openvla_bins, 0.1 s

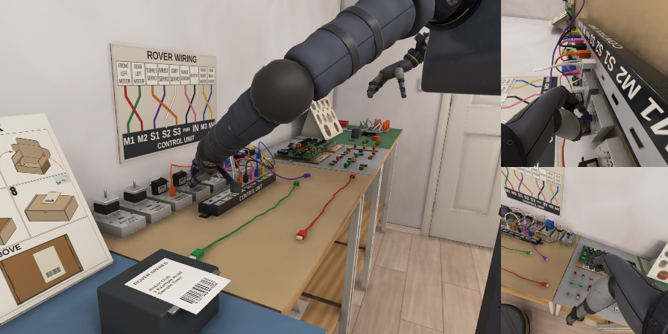R 494 -265 1220, -21 98 -4, -84 -16 53, 96, tips 15 -12 123, 21 106 124, 4 106 125, -13 107 122, -28 104 102. L -162 46 966, -66 54 52, -42 31 -85, 0, tips 11 -38 122, 16 -58 125, 6 -45 63, -11 -43 56, -22 -42 51. Base. Camera 335, 2 -97 -25

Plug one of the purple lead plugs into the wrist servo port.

128 128 128 128 128 128 255 128 128 128 128 128 128 128 128 128 128 128 128 128 128 128 127 129 128 132 129 126 0 128 128 128 128 128 128 128 128 128 128 128 128 128 128 128 128 128 128
